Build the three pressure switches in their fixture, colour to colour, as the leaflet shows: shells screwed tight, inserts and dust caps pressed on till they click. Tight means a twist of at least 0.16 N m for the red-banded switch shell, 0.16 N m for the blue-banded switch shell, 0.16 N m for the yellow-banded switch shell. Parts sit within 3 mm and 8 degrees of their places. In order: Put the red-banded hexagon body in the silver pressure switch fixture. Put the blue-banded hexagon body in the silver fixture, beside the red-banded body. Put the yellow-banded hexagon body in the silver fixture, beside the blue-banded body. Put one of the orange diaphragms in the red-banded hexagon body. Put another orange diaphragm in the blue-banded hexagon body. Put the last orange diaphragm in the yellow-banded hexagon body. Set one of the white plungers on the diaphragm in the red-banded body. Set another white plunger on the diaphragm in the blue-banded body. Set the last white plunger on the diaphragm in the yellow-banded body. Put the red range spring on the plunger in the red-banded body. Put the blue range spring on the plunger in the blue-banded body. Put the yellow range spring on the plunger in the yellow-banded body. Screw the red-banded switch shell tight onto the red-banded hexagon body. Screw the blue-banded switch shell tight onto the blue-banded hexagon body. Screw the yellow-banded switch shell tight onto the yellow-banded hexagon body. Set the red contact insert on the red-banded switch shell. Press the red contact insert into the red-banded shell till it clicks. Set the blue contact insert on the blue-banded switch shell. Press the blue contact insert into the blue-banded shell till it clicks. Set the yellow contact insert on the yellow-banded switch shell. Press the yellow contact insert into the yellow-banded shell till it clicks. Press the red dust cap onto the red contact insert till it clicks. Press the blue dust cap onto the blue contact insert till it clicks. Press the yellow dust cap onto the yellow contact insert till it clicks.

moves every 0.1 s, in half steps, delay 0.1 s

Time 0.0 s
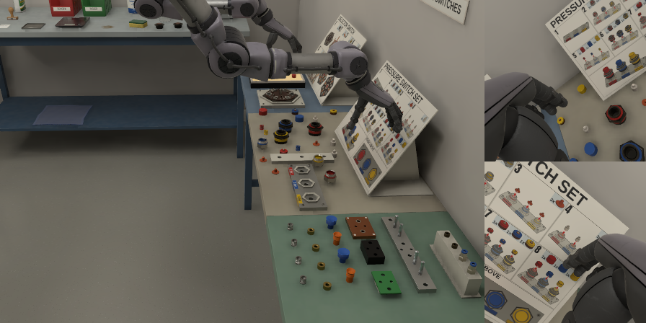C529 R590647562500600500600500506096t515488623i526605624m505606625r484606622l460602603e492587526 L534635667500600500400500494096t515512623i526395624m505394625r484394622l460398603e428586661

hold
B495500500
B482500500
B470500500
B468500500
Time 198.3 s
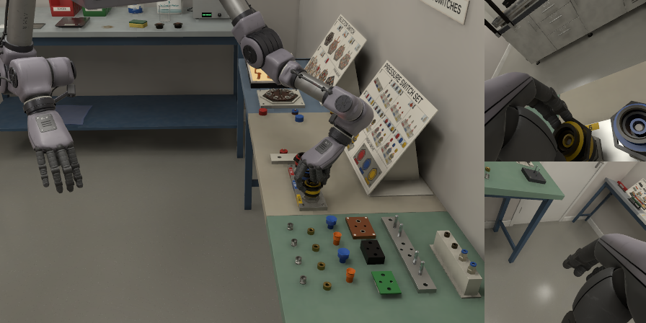C529 R404644490500600500556500417096t515488623i526605624m505606625r484606622l460602603e348620575 L550682543500600501591500542053t515487625i524420625m505419625r488457556l472460551e514606597

L498496499498398499500m500499500r500501506l500501505
L498498499498396499500m500502500
L498498499498394499500r500501503l500501504
L498498499496396499500
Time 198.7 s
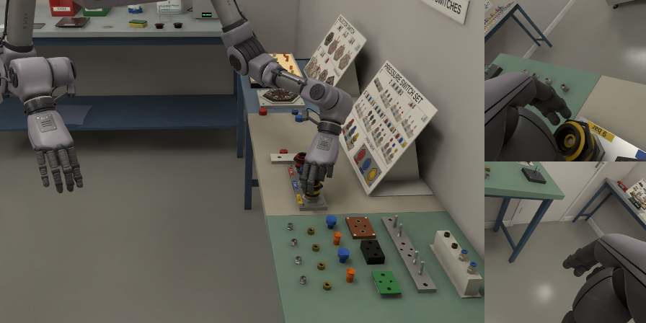C529 R404644490500600500556500417096t515488623i526605624m505606625r484606622l460602603e348620575 L550682543500600502533498594064t515492625i524414626m505413625r489460564l473462557e503618618

L498500499496398499500r500500501
L498500499498396499500t500499500
L499500497501396498500
L499500497501396498500
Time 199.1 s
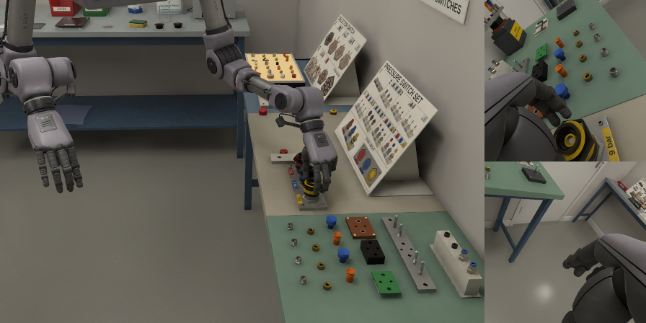C529 R404644490500600500556500417096t515488623i526605624m505606625r484606622l460602603e348620575 L550681544499600500467499594063t515492625i524414626m505414625r489460566l473462560e485624623

L499500497499398497500
L501498498501394496500
L499500496501396496500
L499500496501398498500
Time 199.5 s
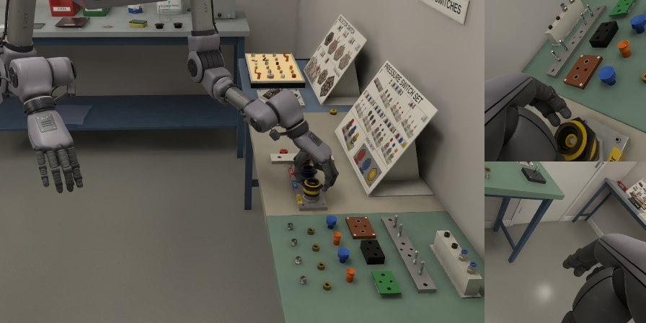C529 R404644490500600500556500417096t515488623i526605624m505606625r484606622l460602603e349620575 L550681544499600500406499535062t515492625i524414626m505414625r489460566l473462560e473624613

L499500497503396499500
L501498498503396499500
L501498498503396499500
L501498498502394501500
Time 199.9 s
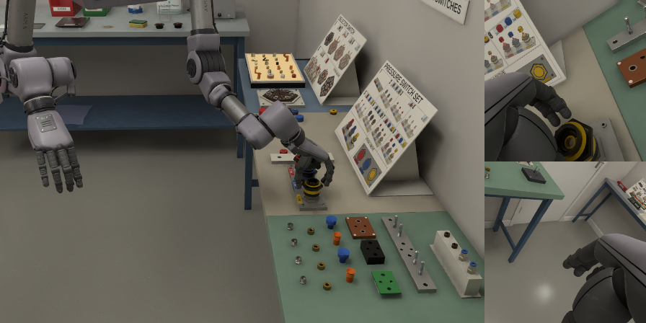C529 R404644490500600500556500417096t515488623i526605624m505606625r484606622l460602603e349620575 L550682543500600499408499461062t515492625i524414626m505414625r489460566l473462560e476619597

L501498498502396501500
L501496498502396501500
L500496500502416501500
L500496500502456501500
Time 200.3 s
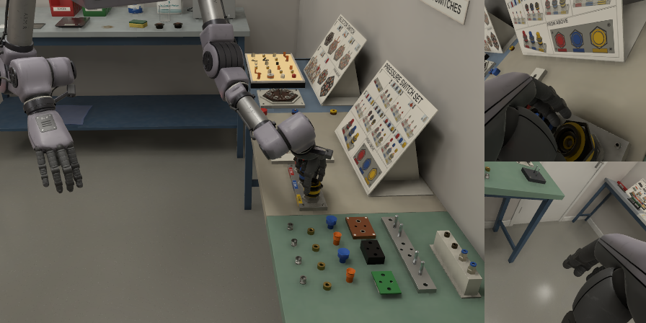C529 R404644490500600500556500417096t515488623i526605624m505606625r484606622l460602603e348620575 L550682543500600499462499407062t515492625i524414626m505414625r489460566l473462560e490607579

hold
hold
hold
L502500501502502501500t500497500i500503500m500503500
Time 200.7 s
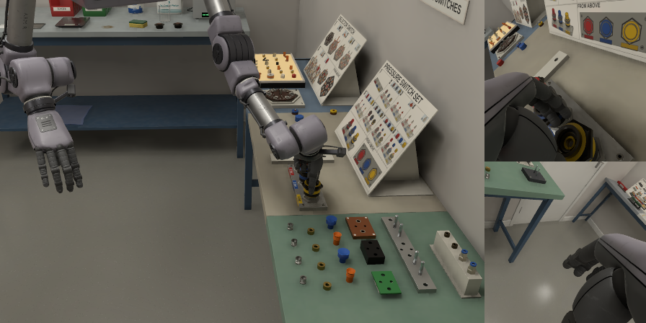C529 R404644490500600500556500417096t515488623i526605624m505606625r484606622l460602603e348620575 L549681543500600500481500402062t515492625i524414626m505414625r489460566l473462560e495601574

L500504500t500495500i500505500m500505500
L500504500m500505500
L500504500t500496500i500505500m500505500
Lt500496500i500505500m500505500
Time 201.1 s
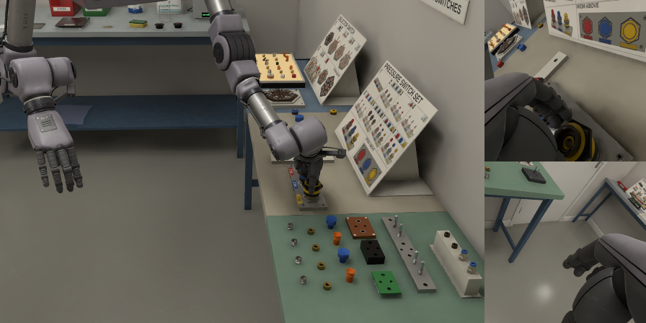C529 R404644490500600500556500417096t515488623i526605624m505606625r484606622l460602603e348620575 L550682543500600500480500402054t515488625i524418626m505419625r489460566l473462560e495601573

L500500500500502500500t500496500i500505500m500505500
Lt500501500i500505500m500505500
L500500500500506500500t500499500i500501500m500501500
L501502498498542499500t500489498i500505499m500504498r500500499l500500499
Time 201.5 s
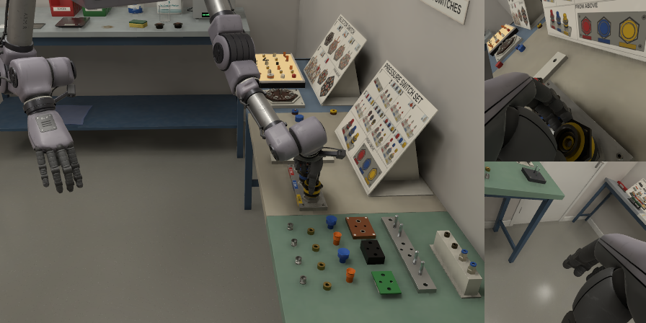C529 R404644490500600500556500417096t515488623i526605624m505606625r484606622l460602603e348620575 L550682543500600501479501402048t515486625i523423626m505423626r489460566l473462560e495601573

L499502497497580501500t501478496i499508498m500508497r500500497l500500497
L495504502500600500500t502473494i499513497m500512496
L500500500501604498500t502475495m500512497r500500497
L500500500501606498500t501475495i499515498m500514497r500500497l500500498
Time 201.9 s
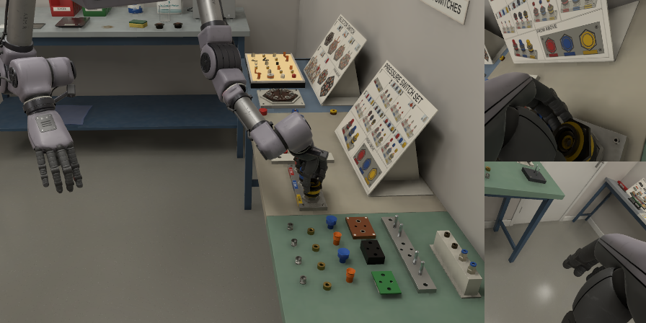C529 R404644490500600500556500417096t515488623i526605624m505606625r484606622l460602603e348620575 L550682543499600500436499423045t515483624i523423625m505424625r489460563l473462557e484612585

L499500502498604499500l500500498
L499500502498606499500r500500497l500500498
L499500502498606499500t502474494r500499497l500500498
L497500501498604499500
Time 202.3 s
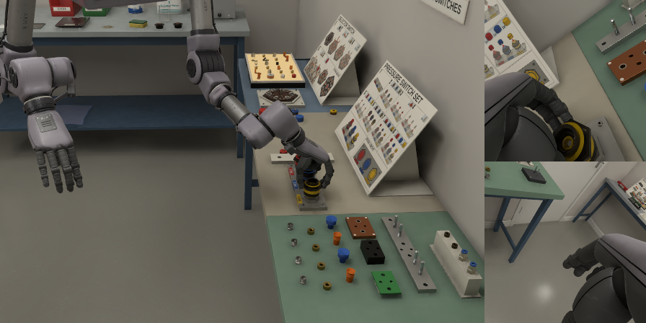C529 R404644490500600500556500417096t515488623i526605624m505606625r484606622l460602603e348620575 L550682543499600500402499480045t515484624i523424625m505424625r489460561l473462555e474621603

L499500502498606499500r500499498l500499498
L499502502498604499500
L499502502500602500500m500513496r500499498l500499498
L499500502500604500500
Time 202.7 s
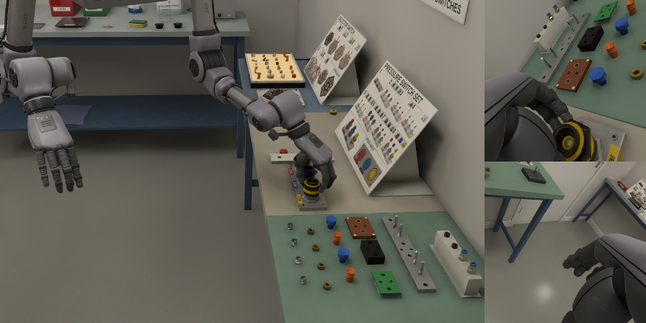C529 R404644490500600500556500417096t515488623i526605624m505606625r484606622l460602603e348620575 L550682543500600500416500555045t515484624i523423625m505424625r488459558l473462553e476624617

L499500502499604502500
L501500503499604502500r500499499l500499499
L501500503499604502500
L501500503499606502500
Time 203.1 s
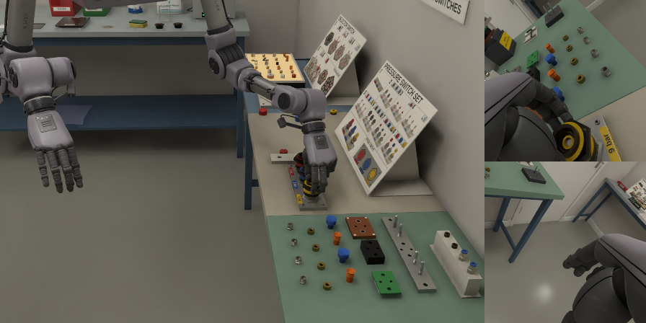C529 R404644490500600500556500417096t515488623i526605624m505606625r484606622l460602603e348620575 L550683543501600501477499597045t515483624i523423625m505424625r488458556l473461551e491622623

L501500503499606504500
L501500503501606504500
L501500503501602503500
L502500501502594501500
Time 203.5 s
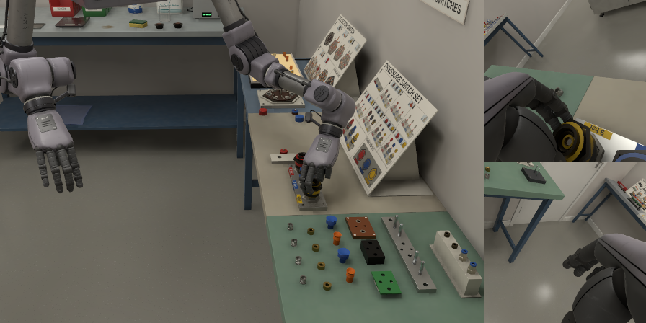C529 R404644490500600500556500417096t515488623i526605624m505606625r484606622l460602603e348620575 L549683543501600500560500580045t515483624i523423626m505424625r488457555l472460551e508614611

L502500501502586501500
L502500501501568503500
L501498503502536501500
hold
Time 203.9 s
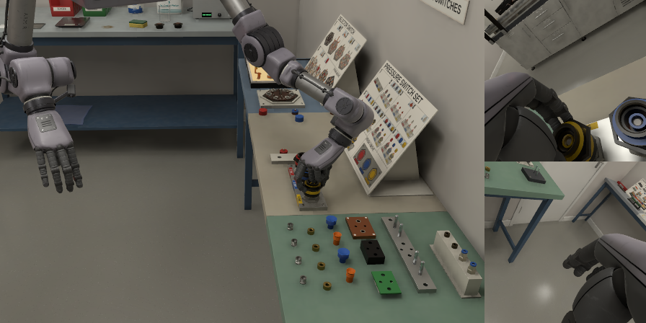C529 R404644490500600500556500417096t515488623i526605624m505606625r484606622l460602603e349620575 L550683543500600500595500531045t515483624i523423626m505424625r488457555l472460551e516600589

hold
L502500501500500500500
hold
hold
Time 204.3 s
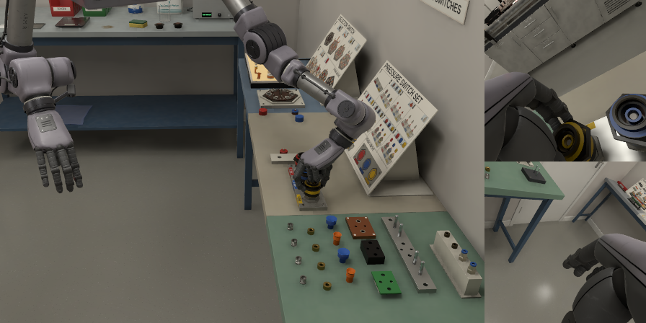C529 R404644490500600500556500417096t515488623i526605624m505606625r484606622l460602603e348620575 L549683543500600500596500527045t515483624i523423626m505424625r488457555l472460551e516599588

L500500500500498500500t501486498i499508499m500508498
Lt500499500i500501500m500501500
L502500501500500500500t500501500i500499500m500499500
L502500501500504500500
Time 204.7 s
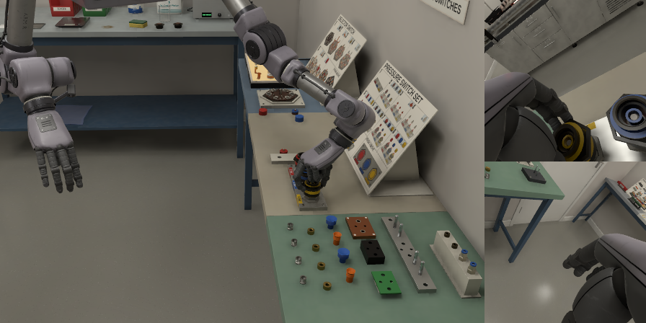C529 R404644490500600500556500417096t515488623i526605624m505606625r484606622l460602603e348620575 L549683543500600500596500527046t515484624i523423626m505424626r488457555l472460551e516599588

Lt500501500i500499500m500499500
L500500500500494500500
L500500500500466500500t500504500i500496500m500496500
L500500500500438500500t500507500i501492500m500492500r500502504l500501504
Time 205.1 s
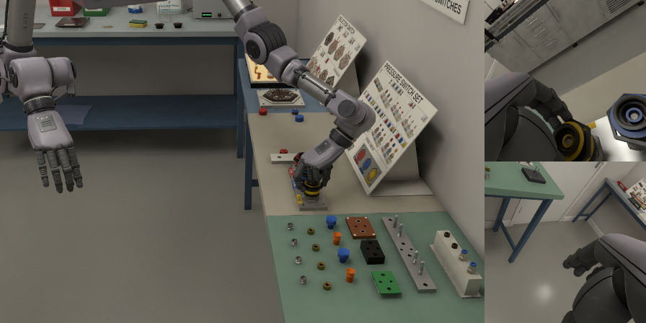C529 R404644490500600500556500417096t515488623i526605624m505606625r484606622l460602603e348620575 L550682543500600500596500528050t515486624i523421626m505421626r488457555l472460551e516599588

L499498504500422500500t500506500i501493500m500492499r500503506l501502505
L499498502500410500500i500497500r500502508l501502506
L498498499498398499500t500501500m500499500l500501505
L498498499497396501500m500501500r500500504
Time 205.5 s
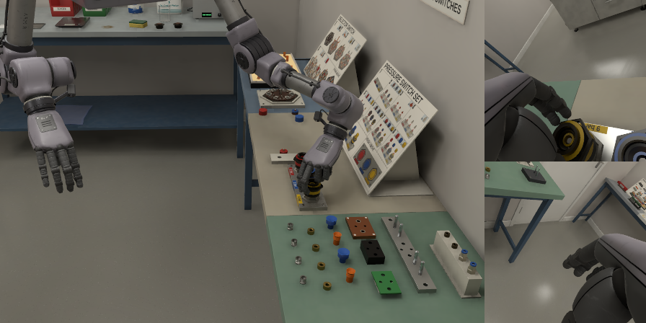C529 R404644490500600500556500417096t515488623i526605624m505606625r484606622l460602603e348620575 L550682543500600501560499580064t515492624i524414626m505413625r489460562l473462556e509613608

L498498499497398501500r500500503l500500502
L498498499498396499500m500501500
L496500499499394497500
L498500499499396497500
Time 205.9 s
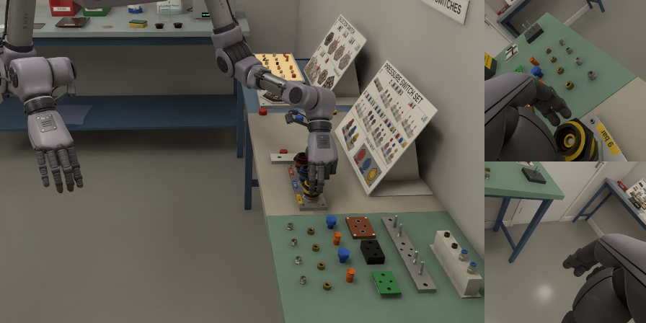C529 R404644490500600500556500417096t515488623i526605624m505606625r484606622l460602603e348620575 L550682544499600501488499599063t515492624i524414626m505414625r489460566l473462559e495621623

L501498498499396497500
L501500498499396497500
L497500497501396498500
L497500497501398498500
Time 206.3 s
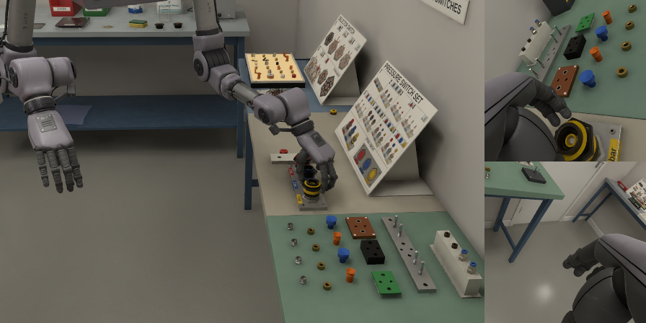C529 R404644490500600500556500417096t515488623i526605624m505606625r484606622l460602603e349620575 L550682544499600500428499569063t515492624i524414626m505414625r489460566l473462559e478624619

L499498496501394496500
L501500498503396497500
L501500498503394499500
L501500498501398498500
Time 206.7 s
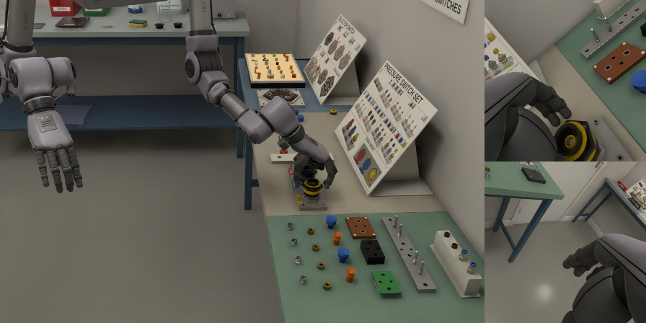C529 R404644490500600500556500417096t515488623i526605624m505606625r484606622l460602603e349620575 L550682543499600500400499491063t515492624i524414626m505414625r489460566l473462559e473622605

L499498497501394498500
L499498497502396501500
L501498498502396501500
L503496499504396501500
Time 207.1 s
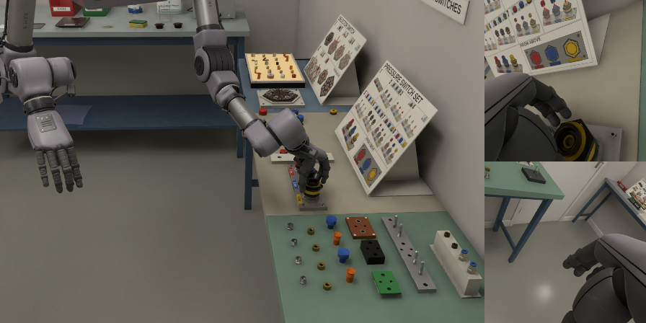C529 R404644490500600500556500417096t515488623i526605624m505606625r484606622l460602603e349620575 L550682543500600499436499423063t515492624i524414626m505414625r489460566l473462559e481615588

L500496500504412501500
L500494500502450501500
hold
L497502503501498503500
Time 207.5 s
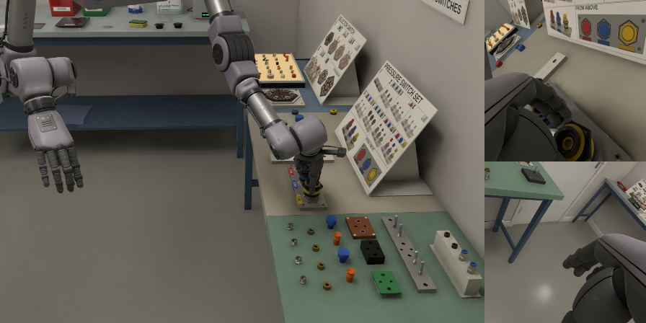C529 R404644490500600500556500417096t515488623i526605624m505606625r484606622l460602603e348620575 L550681543501600500481500402063t515492624i524414626m505414625r489460566l473462559e495602574

hold
hold
hold
Lt500497500i500501500m500503500
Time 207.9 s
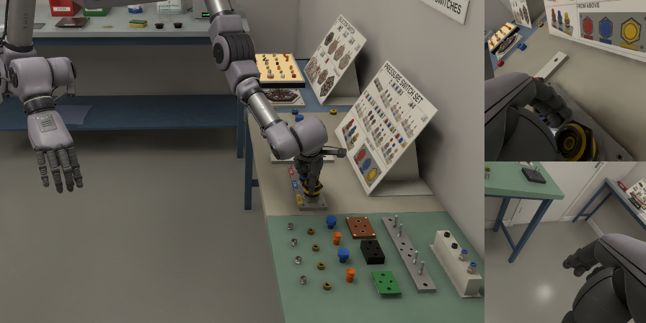C529 R404644490500600500556500417096t515488623i526605624m505606625r484606622l460602603e348620575 L550682543500600500481500402063t515492624i524414626m505415625r489460566l473462559e495601573

L500504500500502500500t500495500i500504500m500505500
L500506500500500500500m500505500
Lt500495500i500504500m500505500
Lt500496500i500504500m500505500
L500502500t500496500i500504500m500505500
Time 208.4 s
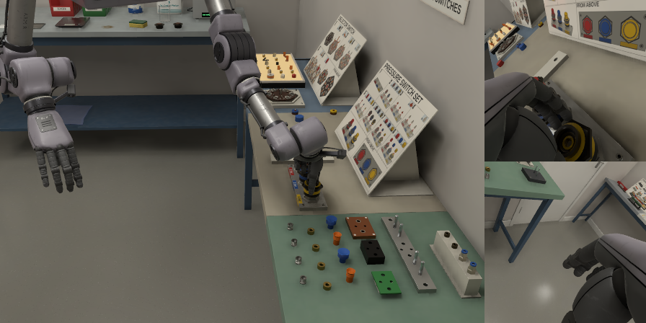C529 R404644490500600500556500417096t515488623i526605624m505606625r484606622l460602603e348620575 L550682543500600500481500402053t515487624i524418626m505420625r489460566l473462559e496600573

Lt500501500i500505500m500505500
L500500500500504500500i500505500m500499500
L500500500500540500500i499506500m500499500
L499502497500582500500t501495500i500502500m500502500
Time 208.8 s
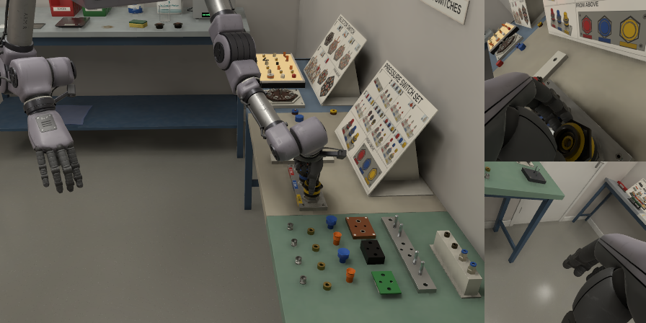C529 R404644490500600500556500417096t515488623i526605624m505606625r484606622l460602603e348620575 L550683543500600500480500402049t515487624i523422626m505424626r489460566l473462559e495600573

L496504501500602500500t501485498i499507498m500508498r500500498l500500499
L497502501498604499500t502475496i499512498m500512497r500500497l500500497
L500500500498604499500t501474495i499515497m500513496
L498500499499604497500t501474494i499516497m500514496r500500497
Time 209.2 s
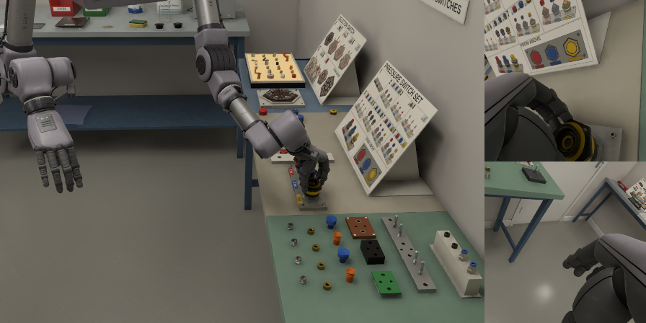C529 R404644490500600500556500417096t515488623i526605624m505606625r484606622l460602603e348620575 L550683543499600500423499436046t515485624i523423625m505425625r489459564l473462558e481615589

L498500499499606497500r500500497l500500498
L499500502498604499500l500500498
L499500502500604500500r500500497l500500498
L499500502500604500500l500499498
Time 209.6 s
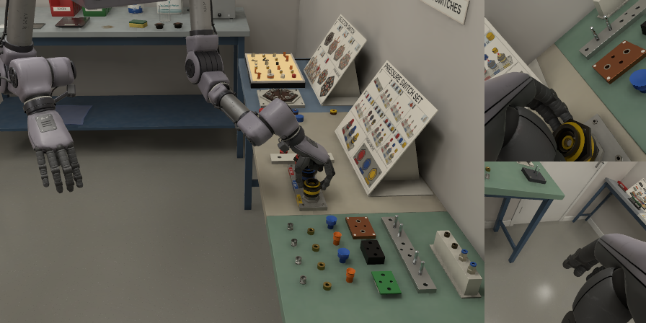C529 R404644490500600500556500417096t515488623i526605624m505606625r484606622l460602603e348620575 L550683543499600500400499508045t515484624i523424625m505425625r489459561l473462555e473623607

L500500500498606499500
L499500502497604501500r500499497l500499498
L499500502497606501500
L499500502499600502500
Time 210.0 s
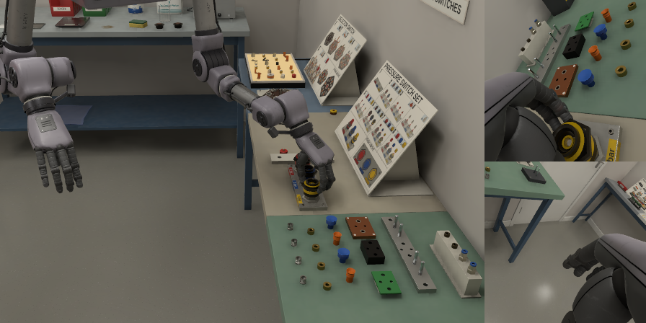C529 R404644490500600500556500417096t515488623i526605624m505606625r484606622l460602603e348620575 L550683543500600501434500575045t515484624i523424625m505425625r488459558l473462553e479624619

L499500502499574502500r500499499l500499499
L499500502499542502500
L499500502499530502500
L499500502499528502500
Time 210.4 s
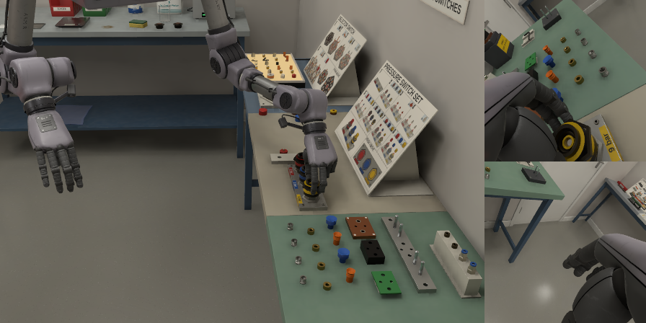C529 R404644490500600500556500417096t515488623i526605624m505606625r484606622l460602603e348620575 L550683543501600500482500598045t515484624i523424625m505425625r488458556l472461552e491622623

L499500502499528502500
L499500502499528502500
L499500502500520500500
L499500502500514500500
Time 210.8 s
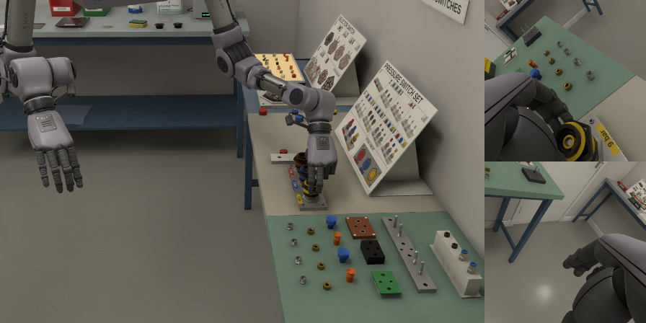C529 R404644490500600500556500417096t515488623i526605624m505606625r484606622l460602603e348620575 L550683543500600499502501600045t516484624i523423625m505426625r488458556l472460551e496621623

L499500502502512501500
L499500502502510501500
L499500502500510500500t498474494r500499500l500499499
L499500502500512500500
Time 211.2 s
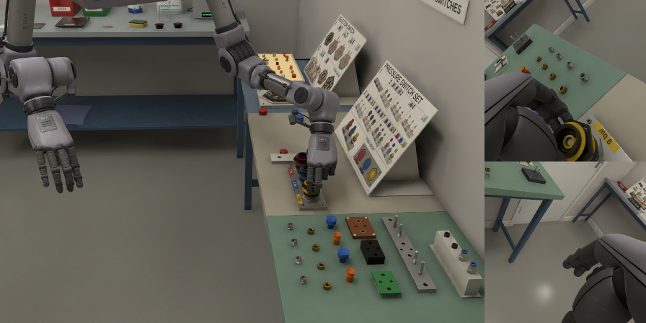C529 R404644490500600500556500417096t515488623i526605624m505606625r484606622l460602603e348620575 L550683543500600500510500599045t517484624i523423625m505426625r488458556l472460551e498620622

L499500502500512500500
L499500502499510502500
L500500500500498500500
Lt496474495
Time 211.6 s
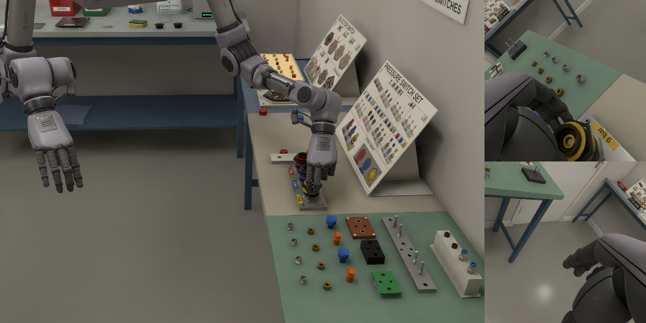C529 R404644490500600500556500417096t515488623i526605624m505606625r484606622l460602603e348620575 L550683543500600500516500599045t517485624i523423626m505426625r488457556l472460550e499620621

hold
hold
hold
L499500502500500500500t498485498i499509499m500507499
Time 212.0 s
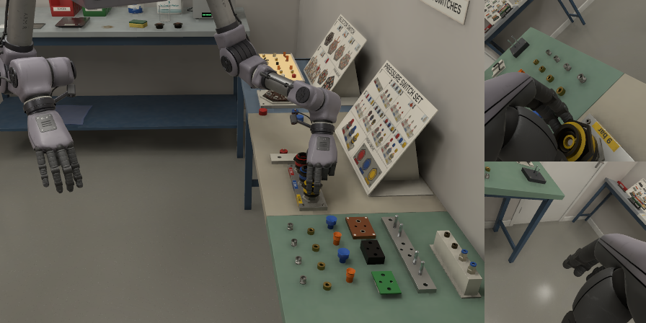C529 R404644490500600500556500417096t515488623i526605624m505606625r484606622l460602603e348620575 L550683543501600500514500599045t517485625i523423625m505426625r488457556l472460550e498620621

Lt500499500i500501500m500501500
L499500502500504500500t500501500i500499500m500499500
L500500500500506500500
Lt500501500i500499500m500499500
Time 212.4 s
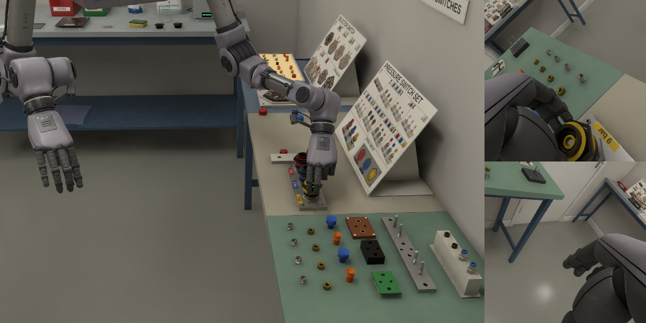C529 R404644490500600500556500417096t515488623i526605624m505606625r484606622l460602603e348620575 L550683543501600500513500599048t517486625i523422626m505425626r488457556l472460550e498620621

L499496502500500500500
L499476502500494500500t500504500i500496500m500496500
L499456510500484500500t499506499i501493499m500490499r500502504l500502504
L492452542500462500500t498504500i501494500m500492500r500503506l501503505
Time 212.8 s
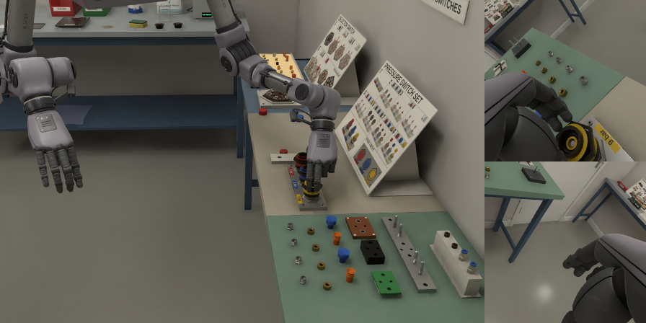C529 R404644490500600500556500417096t515488623i526605624m505606625r484606622l460602603e348620575 L550679543501600500511500599053t517489625i524419626m505422626r488457556l472460551e498620622

L483460577500440500500t498501500i500498500r500503507l501502506
L480476599500430500500r500501506l500501505
L480484605500428500500m500501500r500500504l500500504
L479492607500426500500
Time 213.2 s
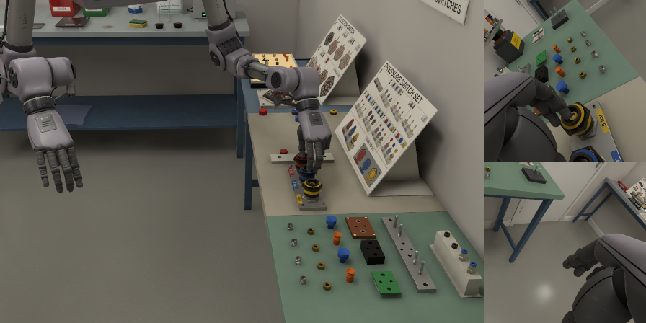C529 R404644490500600500556500417096t515488623i526605624m505606625r484606622l460602603e348620575 L546672560501600500469500595061t515491625i524415626m505415626r489460564l473462558e489622641

L479498609500426500500r500500501
L479504609500426500500r500500501
L479508607500428500500
L478514611500426500500
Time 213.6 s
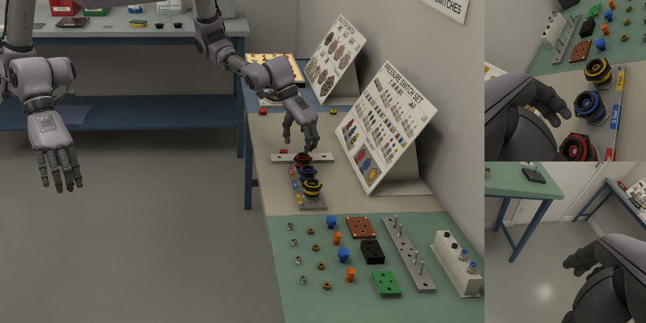C529 R404644490500600500556500417096t515488623i526605624m505606625r484606622l460602603e348620575 L542671583500600500424500565061t515491625i524415626m505416626r489460566l473462559e475618661

L479522607500428500500
L481532603501426498500
L483540591503428499500
L486550569502434501500
